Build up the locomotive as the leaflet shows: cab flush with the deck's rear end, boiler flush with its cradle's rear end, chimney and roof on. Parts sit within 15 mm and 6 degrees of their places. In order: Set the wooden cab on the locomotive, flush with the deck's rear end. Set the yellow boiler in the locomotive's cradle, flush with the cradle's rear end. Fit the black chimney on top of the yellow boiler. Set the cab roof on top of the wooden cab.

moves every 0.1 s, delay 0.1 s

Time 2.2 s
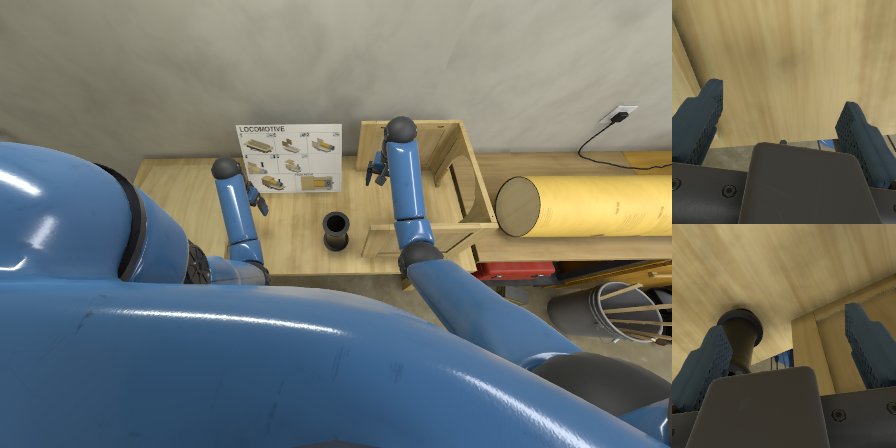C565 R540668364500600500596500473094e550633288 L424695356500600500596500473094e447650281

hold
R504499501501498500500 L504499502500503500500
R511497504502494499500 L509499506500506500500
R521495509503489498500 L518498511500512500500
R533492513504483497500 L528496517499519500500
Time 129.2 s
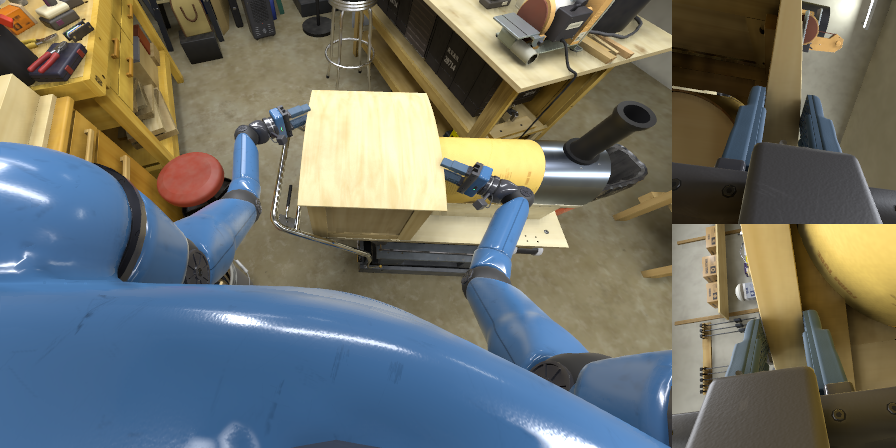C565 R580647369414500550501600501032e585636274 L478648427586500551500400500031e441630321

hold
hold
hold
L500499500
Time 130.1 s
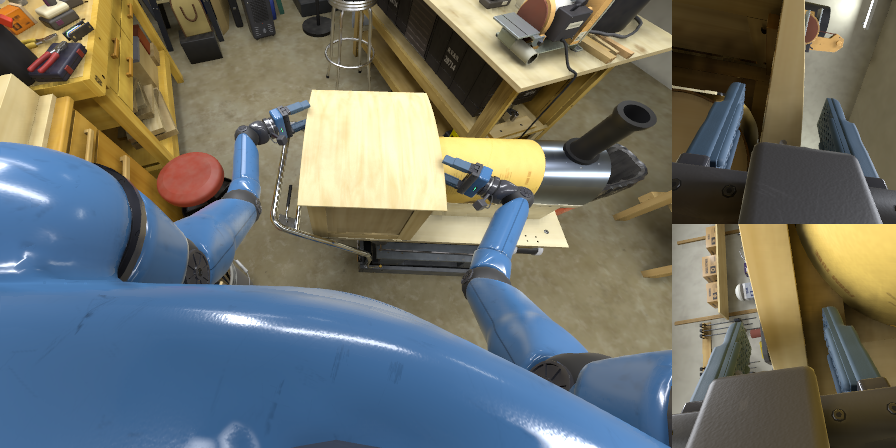C565 R580648368414500550501600501061e585637274 L478648427586500551500400500062e441630321

R510499499 L490499500
R516498498 L484499499
R520495495 L479495496
R523490491 L476489493
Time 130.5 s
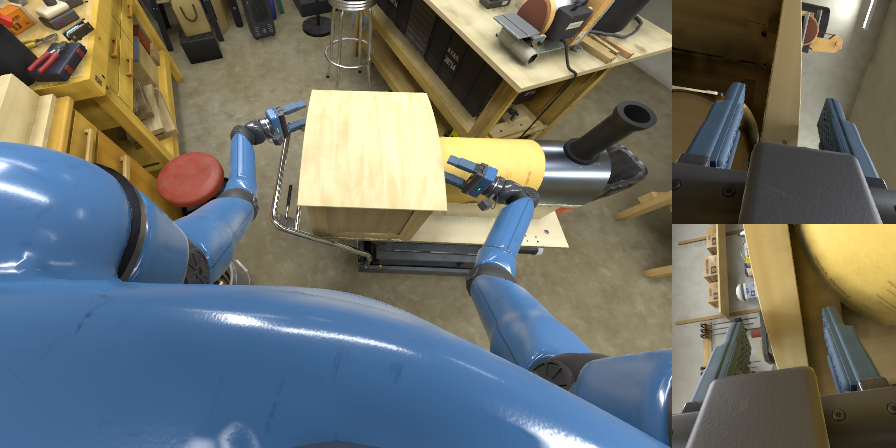C565 R585647368414500550501600501061e588635275 L473648427586500551500400500062e439629322

R523483485500500500505 L476482486500500500505
R522475478 L477475480
R518473475500500500519 L479473477500500499518
R515474477 L483474478
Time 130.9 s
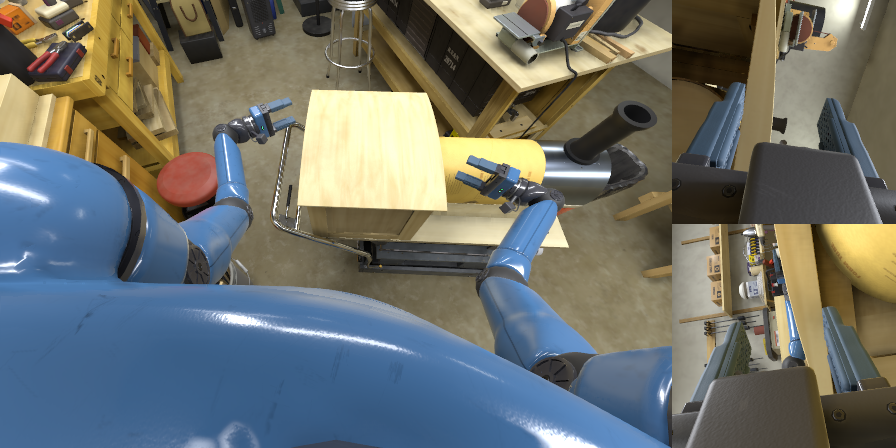C565 R595640362414500551501600501061e592634273 L462640421586500551500400500062e436633315

R512479482500500500532 L487480483500500500532
R508486488 L491486489
R504492493 L495491494
hold
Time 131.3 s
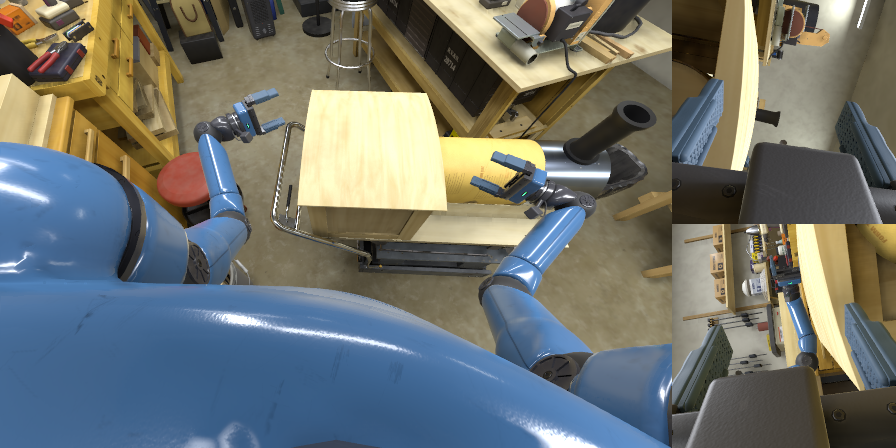C565 R601631354414501551501600501094e593636269 L456631414586500551500400500094e435637309

R500499499
L500500499
hold
hold
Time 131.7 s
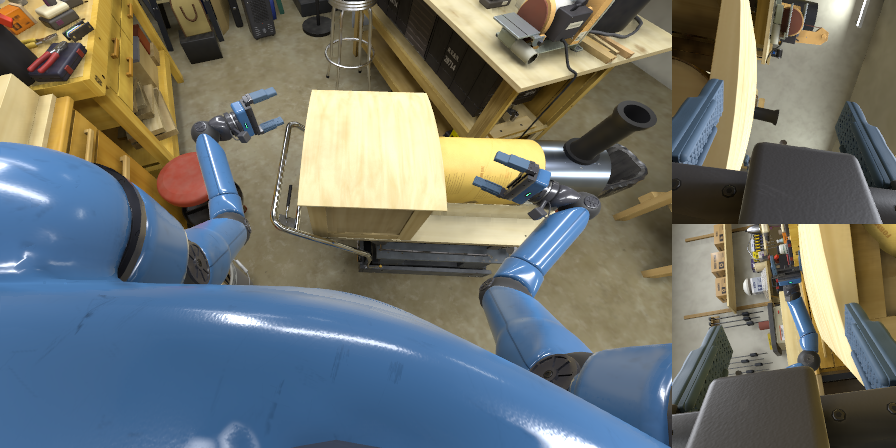C565 R601630353414501551501600501094e594636268 L456631413586500551500400500094e434637309

hold
hold
L499499501
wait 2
L500500500
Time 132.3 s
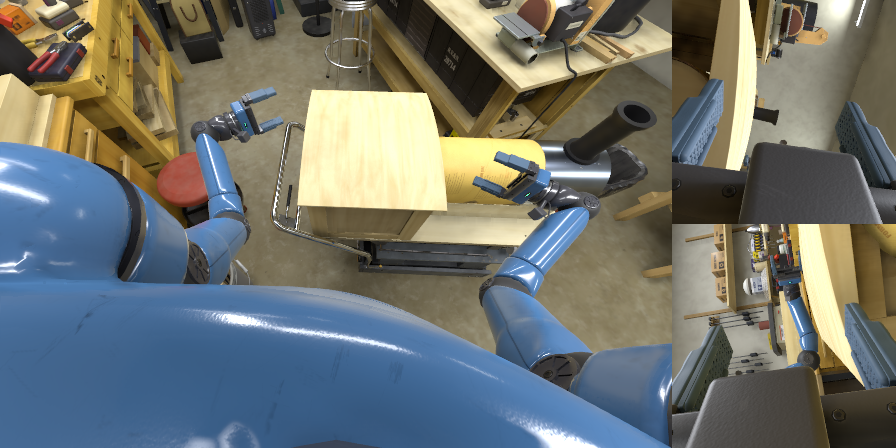C565 R601630353414501551501600501094e594636268 L456630413586500551500400500094e434637309

hold
hold
hold
hold
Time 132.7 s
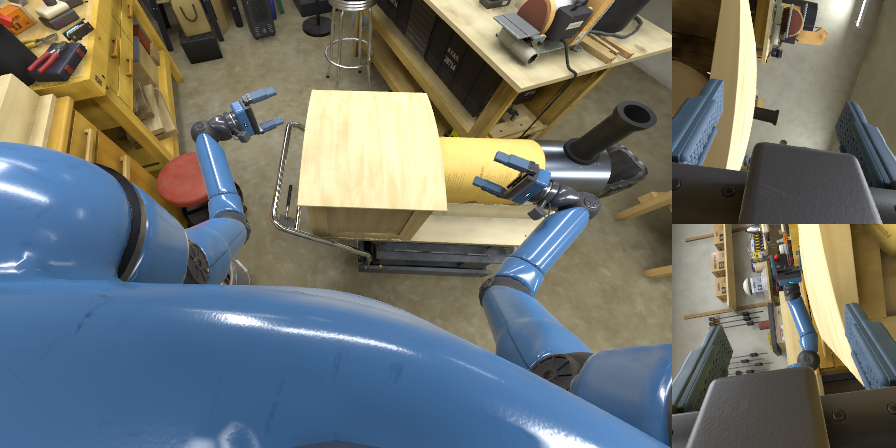C565 R601630353414501551501600501094e594636268 L456630413586500551500400500094e434637309

hold
hold
hold
hold
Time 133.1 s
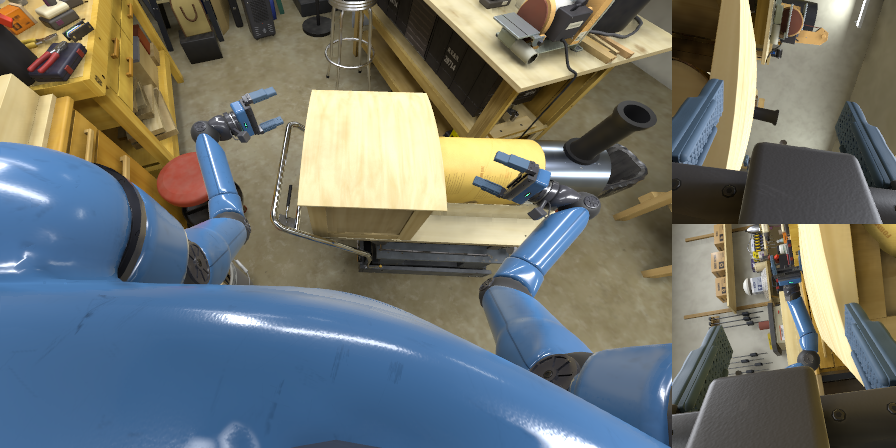C565 R601630353414501551501600501094e594636268 L456630413586500551500400500094e434637309

done
